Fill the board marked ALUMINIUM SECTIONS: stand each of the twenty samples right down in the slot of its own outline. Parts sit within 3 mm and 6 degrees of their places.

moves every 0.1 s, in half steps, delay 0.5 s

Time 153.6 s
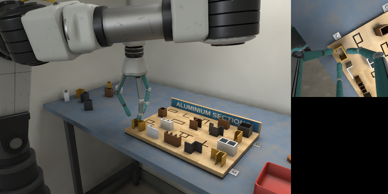C520 R491585438500600503598501478040t500474699i523514700m478513699e536501362

R390498622
R390498622500502500500
R393498622
R393498622
R394498618e399504611
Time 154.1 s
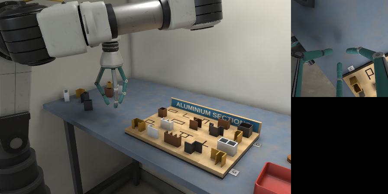C520 R468585465500600501597501477040t500474699i523513700m478513699e532498406

R397498615
R411498601500500500500
R424498583
R446498559
R464498538
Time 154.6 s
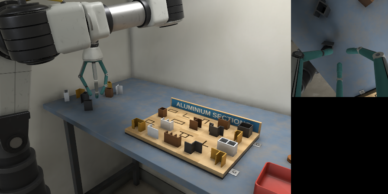C520 R445585492500600500597500476040t500474699i523513700m478513699e514499439

R481498518
R493498507
hold
hold
hold
